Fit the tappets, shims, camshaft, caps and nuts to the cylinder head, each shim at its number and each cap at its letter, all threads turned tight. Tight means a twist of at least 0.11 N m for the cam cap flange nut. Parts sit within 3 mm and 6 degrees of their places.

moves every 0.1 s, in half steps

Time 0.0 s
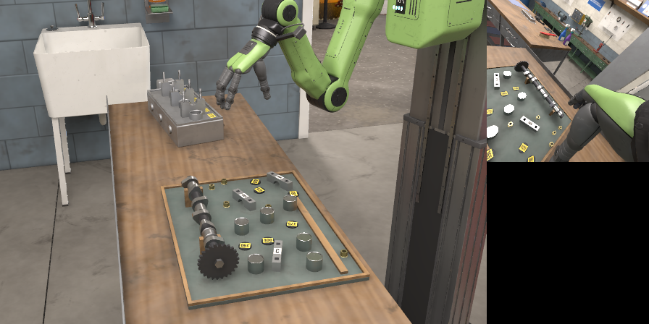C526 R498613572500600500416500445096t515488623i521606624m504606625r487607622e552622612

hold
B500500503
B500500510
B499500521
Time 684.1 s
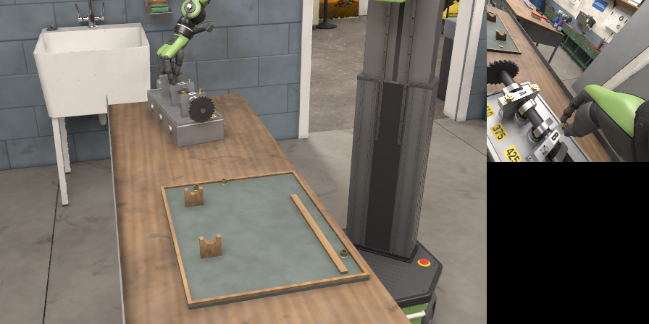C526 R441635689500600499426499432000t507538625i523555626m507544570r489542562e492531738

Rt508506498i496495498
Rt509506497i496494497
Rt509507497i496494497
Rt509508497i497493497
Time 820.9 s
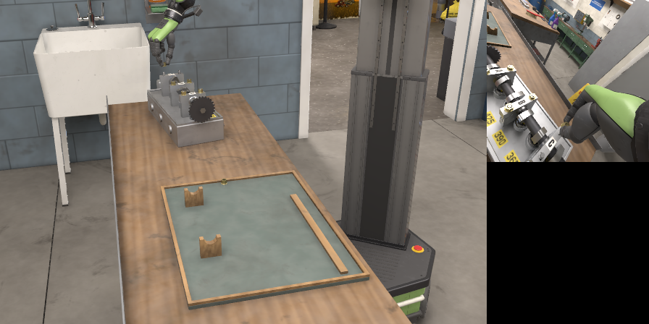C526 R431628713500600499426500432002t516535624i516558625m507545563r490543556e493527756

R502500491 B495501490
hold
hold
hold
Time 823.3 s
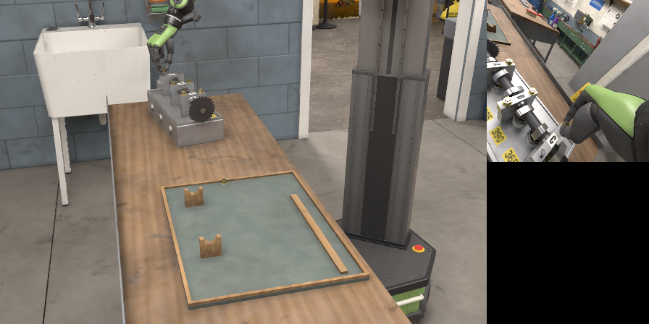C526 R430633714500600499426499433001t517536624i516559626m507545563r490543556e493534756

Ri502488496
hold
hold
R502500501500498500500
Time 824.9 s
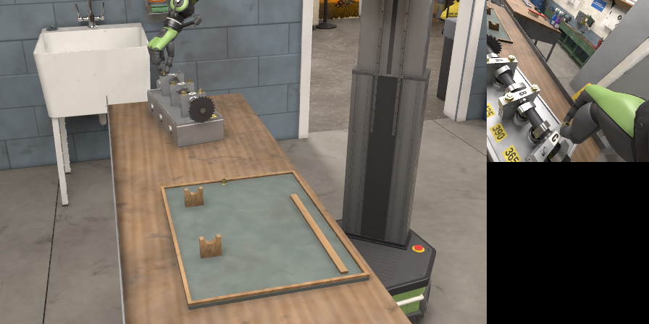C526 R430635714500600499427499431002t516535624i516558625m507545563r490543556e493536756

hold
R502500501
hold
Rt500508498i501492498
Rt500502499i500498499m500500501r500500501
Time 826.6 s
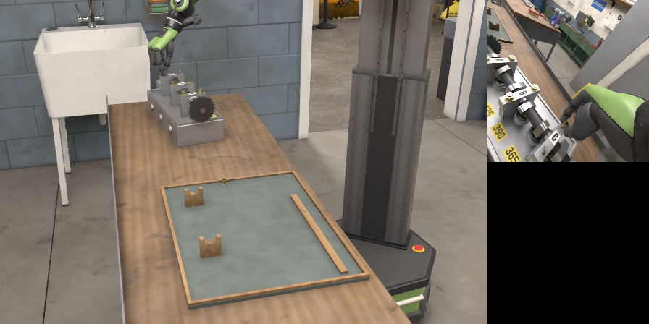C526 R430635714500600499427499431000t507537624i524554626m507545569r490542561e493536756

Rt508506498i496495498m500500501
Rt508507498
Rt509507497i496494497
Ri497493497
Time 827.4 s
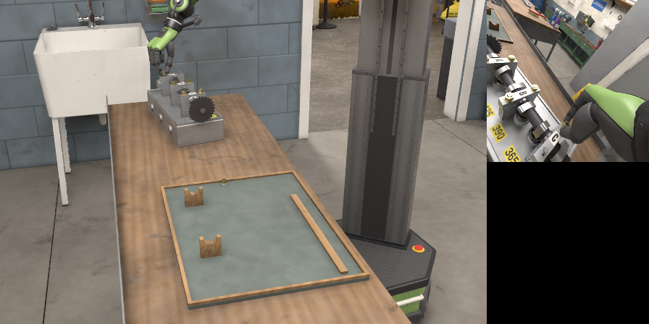C526 R430635714500600499428499431003t516535624i516559626m507545569r490542562e493536756

Rt501496500i499504500
Rt497497500i503503500
Rt491500500i507500500
Rt488504500i511497500
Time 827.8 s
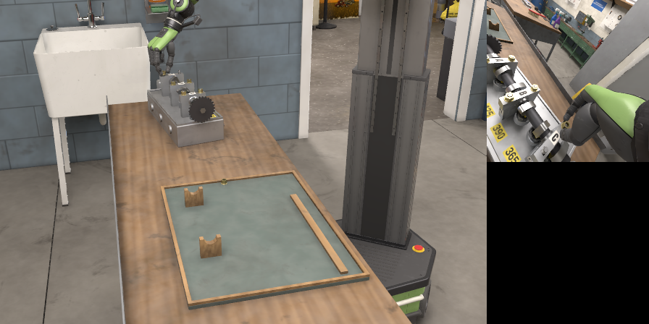C526 R430635714500600499427499431008t514531624i518562626m507545570r490542562e493536756

Rt489506500i509495500
Rt496507499i504494499
Rt503508499i498492499
Rt507509499i495490498
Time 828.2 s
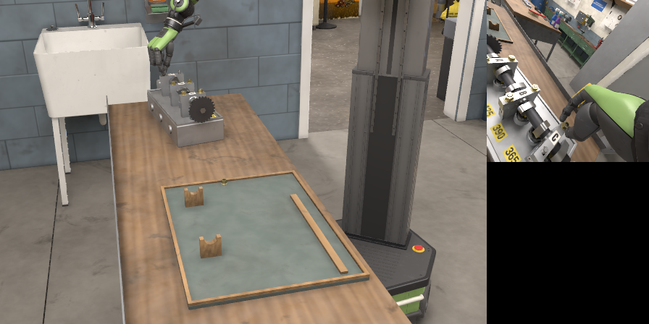C526 R430635714500600499427499431000t505537624i526556625m507545570r490542562e493536756

Rt508506499i496493498
Rt508505499i497495498
hold
Rt508506499i497495498
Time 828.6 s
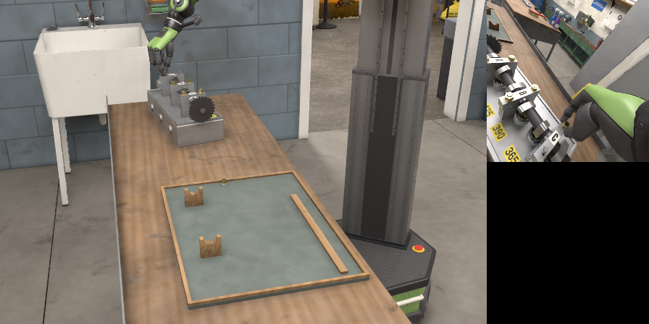C526 R430635714500600499427499431000t508537624i523555626m507545570r490542562e493536756

Rt509506498i497495498
Ri496495498
Rt509507497i496494497
hold
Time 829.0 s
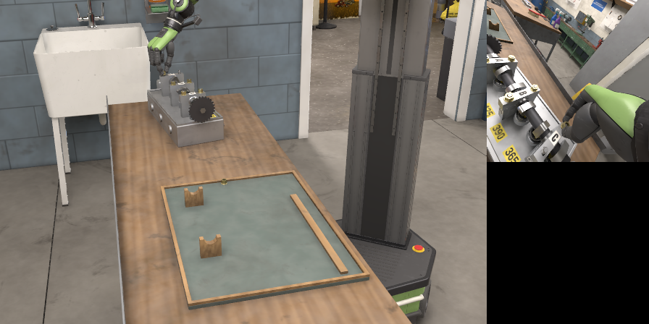C526 R430635714500600499427499431001t511535624i519557626m507545570r490542562e493536756

Rt507509497
Rt504500500i499500500
Rt504497500i499503500
Rt503496500i499504500
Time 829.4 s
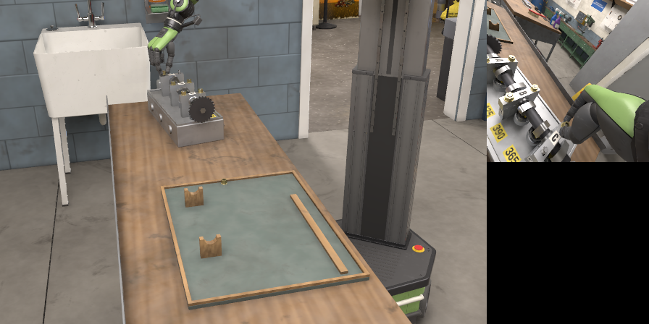C526 R430635714500600499427499431005t517533624i516560626m507545570r490542562e493536756

Rt499497500i500503500
Rt493499500i505501500
Rt489502500i510498500
Rt489505500i511495500
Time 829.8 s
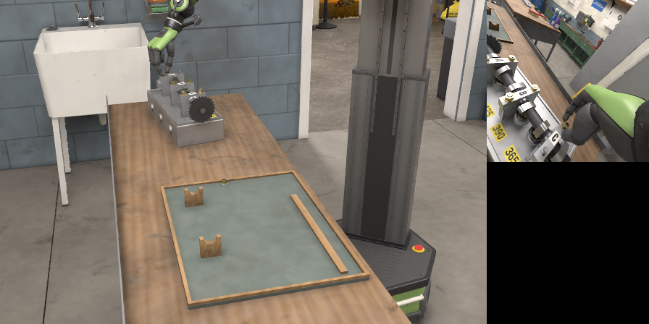C526 R430635714500600499427499431006t509532624i523561626m507545570r490542562e493536756

Rt494506500i507494500
Rt500508499i500493499
Rt506509499i496491498
Rt507509498i495491497
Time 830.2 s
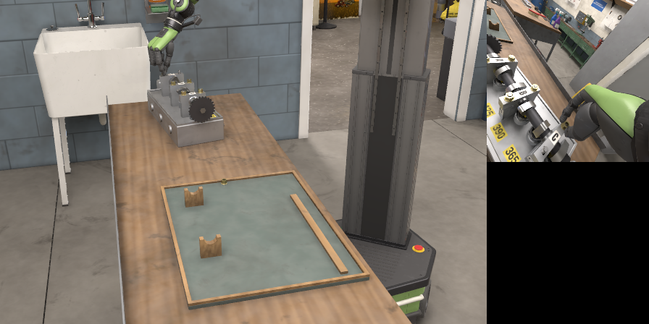C526 R430635715500600499427499431000t506538624i525553625m507545570r490542562e493536756

Rt508506499i497495498
Ri497496498
Rt508506498i497496498
Rt508507498i496496498
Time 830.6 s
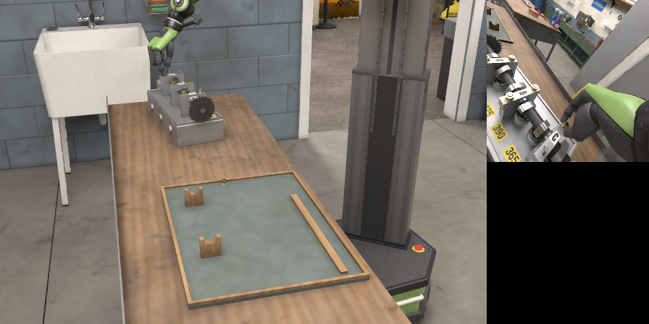C526 R430635714500600499427499431000t508536624i523555625m507545570r490542562e493536756

Rt509507498i496495498
Ri496494497
Rt508508497i497493497
Rt507509497
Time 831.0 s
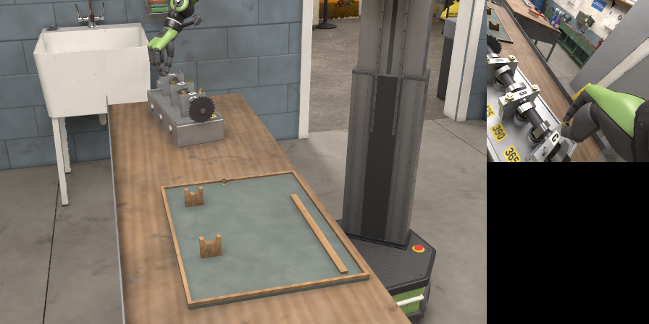C526 R430635714500600499427499431002t514535624i517558626m507545570r490542562e493536756

hold
Rt503499499i499502500
Rt503496499i499505500
Rt501496500
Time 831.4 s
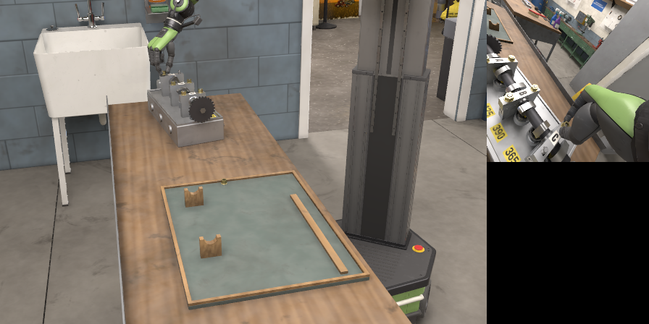C526 R430635714500600499427499431006t517533624i516561625m507545570r490542562e493536756

Rt496497500i504502500
Rt490501500i508499500
Rt488504500i511496500
Rt491506500i508494500
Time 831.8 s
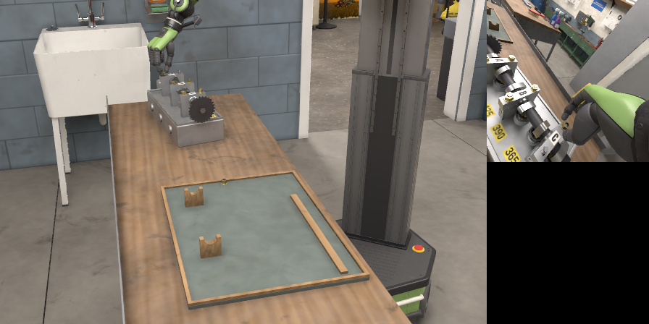C526 R430635714500600499427499431005t507533624i525560626m507545570r490542562e493536756

Rt498507500i503493500
Rt504509499i497492498
Rt507509499i495491498
Rt508506499i496494498
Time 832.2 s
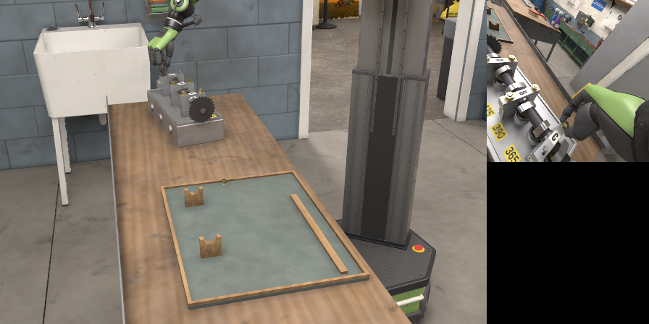C526 R430635715500600499427499431000t506538624i524554625m507545570r490542562e493536756

hold
Rt508506499i497496498
Rt508506498i497496498
Rt509507498i496495498
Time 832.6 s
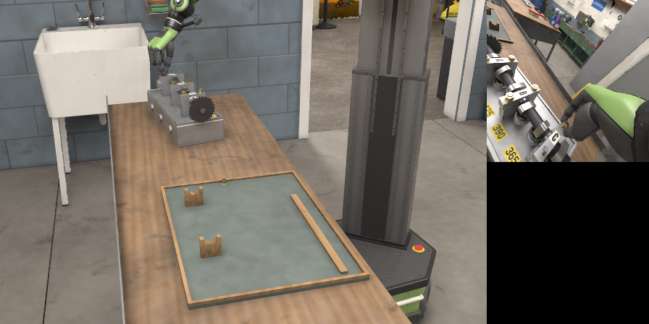C526 R430635714500600499427499431000t509536624i522556626m507545570r490542562e493536756

Rt509507497i496494497
Rt508508497i496493497
Rt507509497
Rt506509497
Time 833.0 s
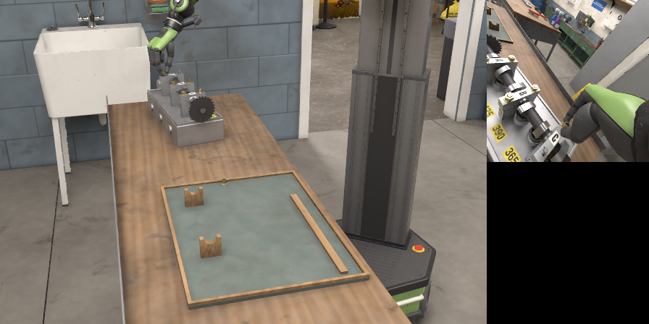C526 R430635714500600499428499431002t514535624i517558626m507545570r490542562e493536756

Rt503500500i499501500
Rt503497500i499504500
Rt502496500i499504500
Rt498497500i502503500
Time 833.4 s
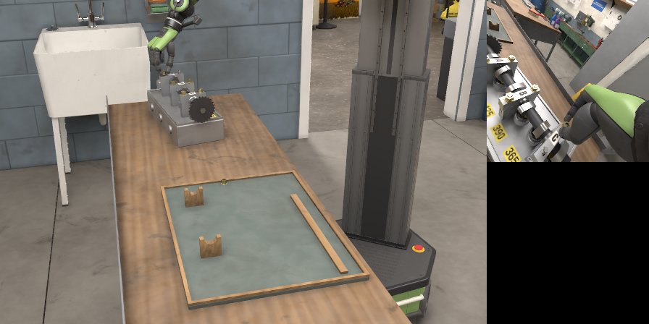C526 R430635714500600499427499431007t517532624i515561626m507545570r490542562e493536756

Rt493499500i507501500
Rt488503500i510497500
Rt489505500i510495500
Rt495507499i505494499
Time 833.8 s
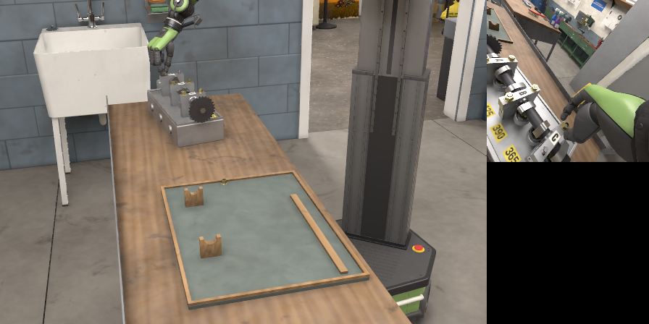C526 R430635714500600499427499431003t505534624i527559626m507545570r490542562e493536756

Rt502508499i499493499
Rt506509499i495491498
Rt508507499
hold
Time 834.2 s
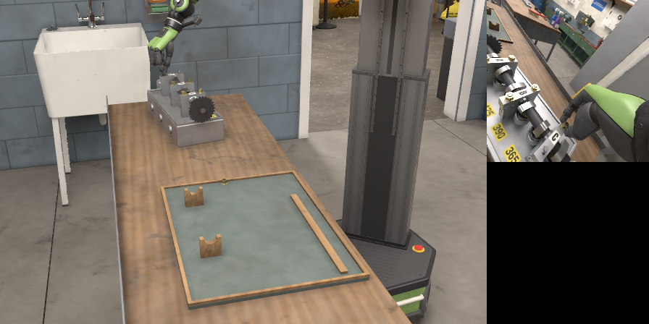C526 R430635714500600499427499431000t506538624i524554625m507545570r490542562e493536756

Rt508505499i498495498
Rt508506498i497495498
Rt508506498i496495498
Rt509507497i496495497
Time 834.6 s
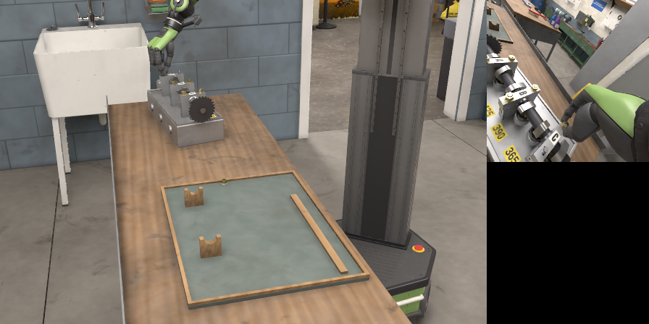C526 R430635714500600499427499431000t510536624i521556626m507545570r490542562e493536756

Ri496494497
Rt508509497i497493497
hold
Rt504500500i499500500
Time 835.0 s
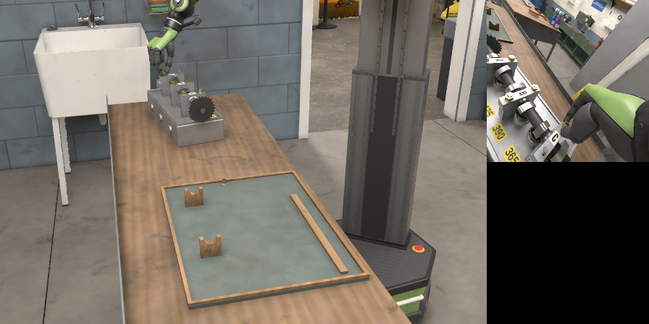C526 R430635714500600499428499431002t514535624i516558626m507545570r490542562e493536756

Rt503498500i499502500
Rt503496500i499504500
Rt500497500i500503500
R502500501t495498500i505502500
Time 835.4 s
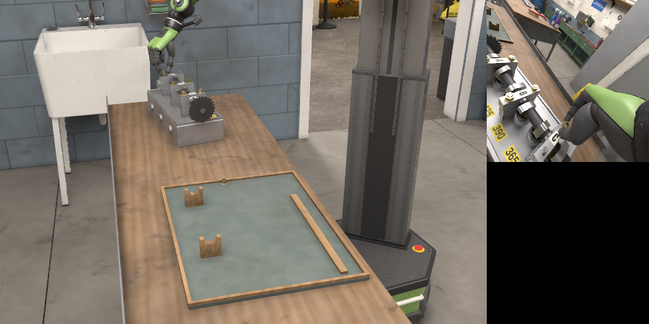C526 R430635714500600499427499431007t517532624i515561626m507545570r490542562e493536756

Rt489502500i509499500
Rt488505500i511496500
Rt492506500i507494500
Rt499507499i501493499
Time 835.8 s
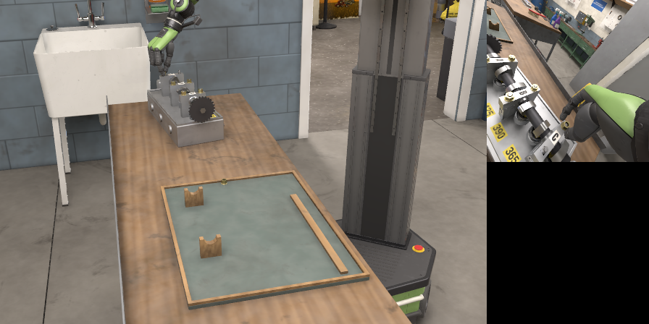C526 R430635714500600499427499431001t505536624i527558626m507545570r490542562e493536756

Rt505509499i497491498
Rt507509498i495491497
Rt508506499i497495498
Ri497495499
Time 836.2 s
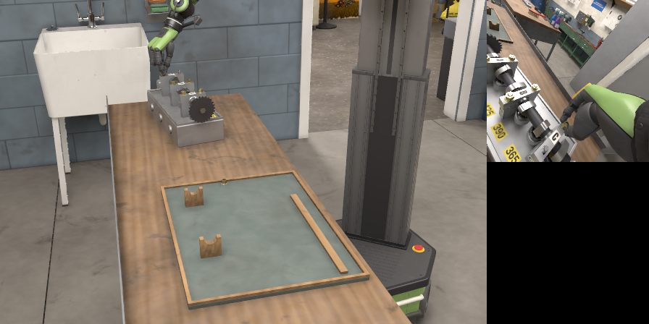C526 R430635715500600499427499431000t507538624i524554625m507545570r490542562e493537757

Rt508505499i497495498
Rt508506498i496495498
Rt509506497i496495497
Rt509507497i496494497
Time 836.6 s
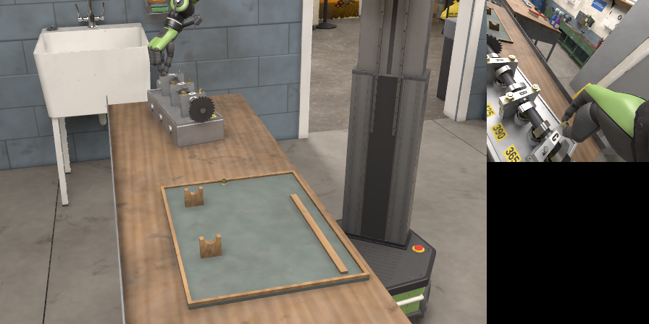C526 R430635714500600499427499431000t511536624i520557626m507545570r490542562e493536757

Rt508508497i497493497
Rt507509498
hold
Rt503499500i499501500
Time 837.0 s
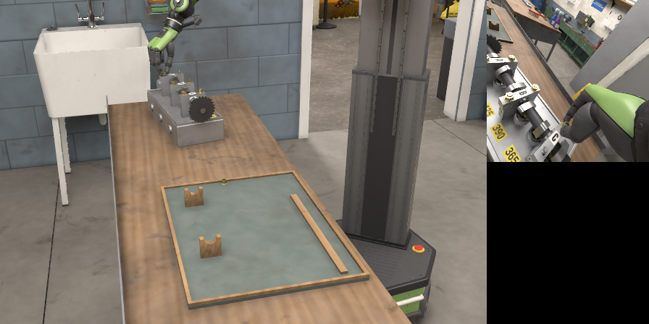C526 R430635714500600499427499431002t515535624i517559626m507545570r490542562e493536756

Rt503496500i499504500
Rt502495500
Rt497497500i502502500
Rt491500500i507500500
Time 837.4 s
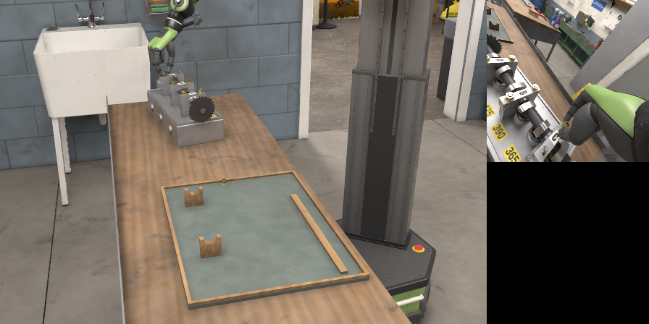C526 R430635714500600499427499431008t516531624i517562626m507545570r490542562e493536757

Rt488504500i511497500
Rt489505500i509495500
Rt496507499i504494499
Rt503508499i498492499
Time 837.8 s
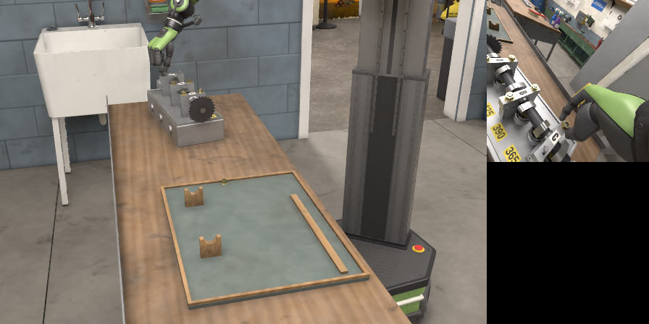C526 R430635714500600499427499431000t504537624i527557625m507545570r490542562e493536757

Rt507510499i495490498
Rt508506499i496493498
Ri497495498
Rt508505499i497495498
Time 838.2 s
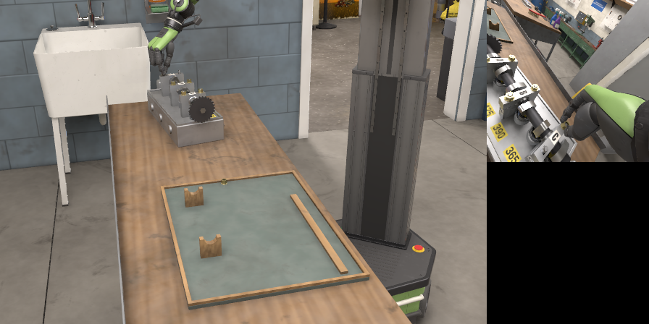C526 R430635714500600499427499431000t507537624i524554626m507545570r490542562e493536757

Rt508506498i497495498
Rt508506498i496495498
Rt509507497i496494497
Rt509507497i496493497
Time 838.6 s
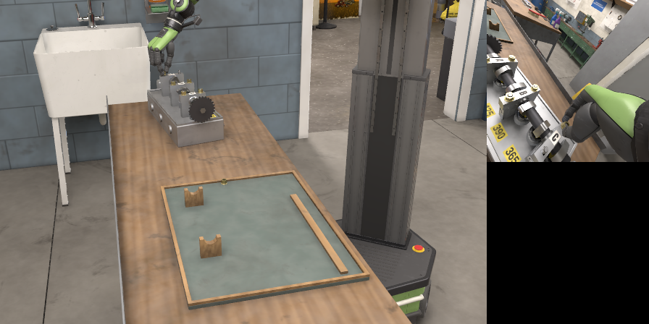C526 R430635714500600499428499431001t511535624i519557626m507545570r490542562e493536756

Rt508508497
hold
Rt503500500i499500500
Rt503497500i499503500
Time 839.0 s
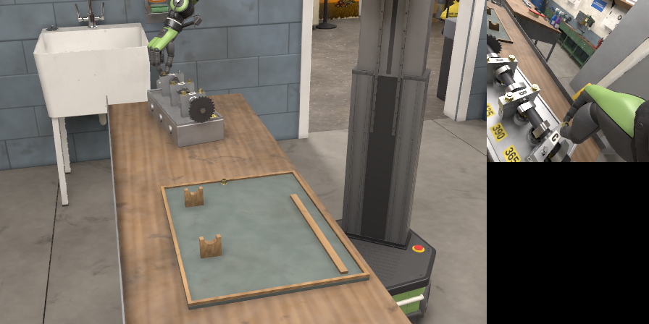C526 R430635714500600499427499431002t515535624i516559626m507545570r490542562e493536756

Rt503496500i499504500
Rt499497500i501503500
Rt493499500i505501500
Rt489502500i510498500
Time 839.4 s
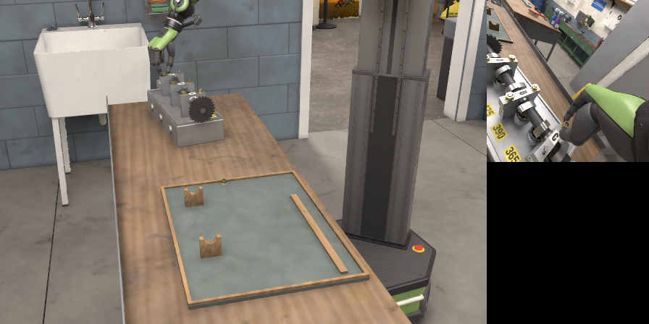C526 R430635714500600499427499431008t513531624i519562626m507545570r490542562e493537757

Rt488505500i510495500
Rt493506500i506494499
Rt500508499i500493498
Rt506509499i496491498
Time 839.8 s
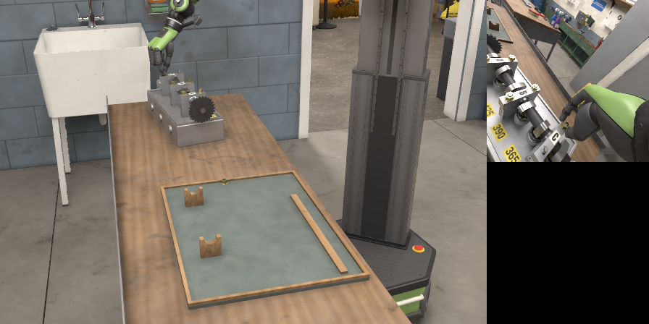C526 R430635714500600499427499431000t505537624i526556625m507545570r490542562e493536757

Rt507509499i495491498
Rt508506499i497495499
Ri497495498
Rt508505499
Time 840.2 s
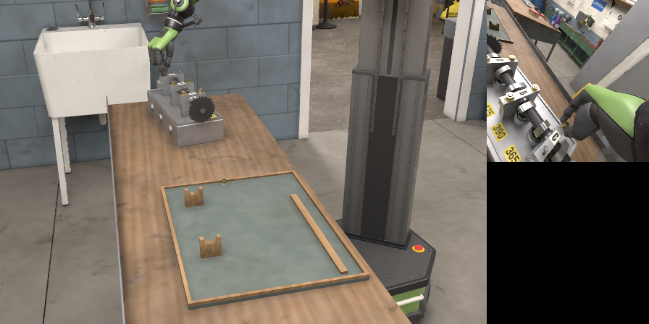C526 R430635714500600499427499431000t507537624i523555626m507545570r490542562e493536757

Rt509506498i497495498
Ri496495497
Rt509507497i496494497
Rt508508497i496493497
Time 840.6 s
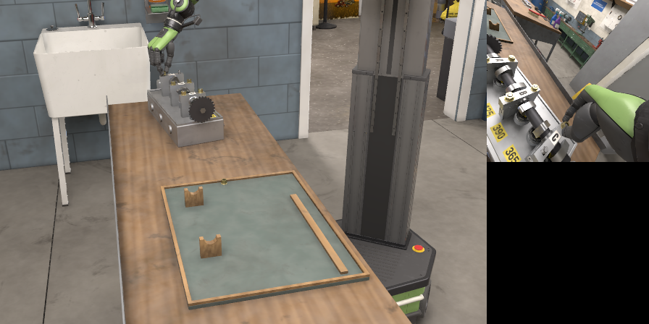C526 R430635714500600499428499431001t511536624i519558626m507545570r490542562e493536756

Rt508508497
Rt506509497
Rt503498500i499501500
Rt502496500i499504500
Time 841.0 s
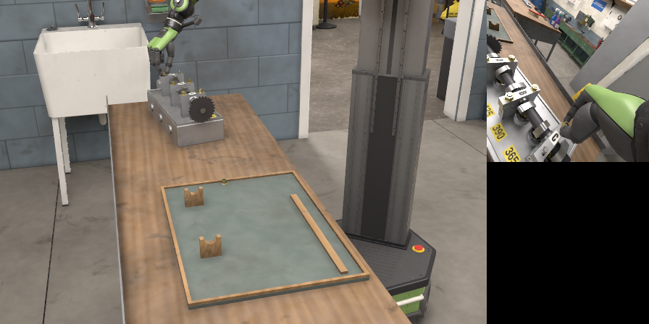C526 R430635714500600499427499431003t516534624i516560626m507545570r490542562e493536756

Rt501496500i500504500
Rt496497500i504502500
Rt490500500i508499500
Rt488504500i511496500
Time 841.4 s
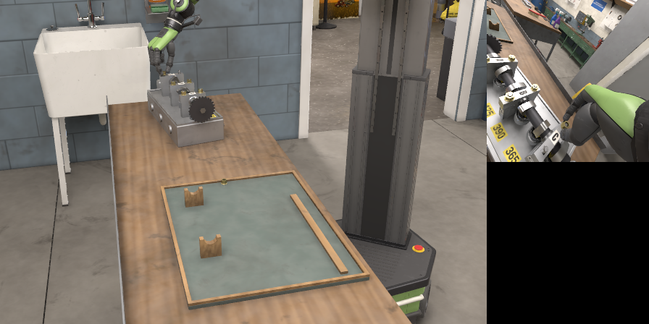C526 R430635714500600499427499431008t513531624i519562626m507545570r490542562e493537757

Rt491506500i508495500
Rt498507499i503494499
Rt504509499i498492498
Rt507509499i495490498
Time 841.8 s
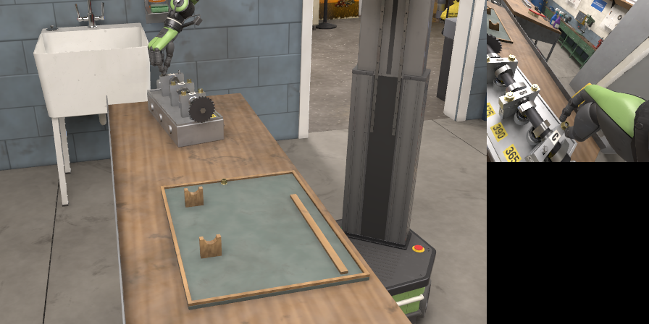C526 R430635715500600499427499431000t506538624i525554625m507545570r490542562e493536757

Rt508506499i496494498
hold
R501500498i497495498
Rt508506498i497495498
